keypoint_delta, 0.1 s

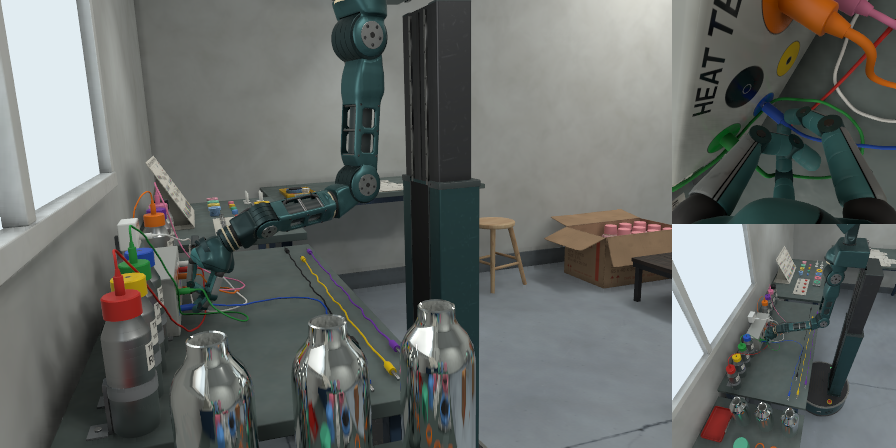R -336 402 1154, -43 89 -11, 87 45 23, 16, tips 0 30 105, 8 4 151, -9 5 152. Base. Camera 447, -1 20 98, 100 5 0

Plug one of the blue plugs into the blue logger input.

R500497499494498499502502501t500500500i481489487m520488486 B500500500
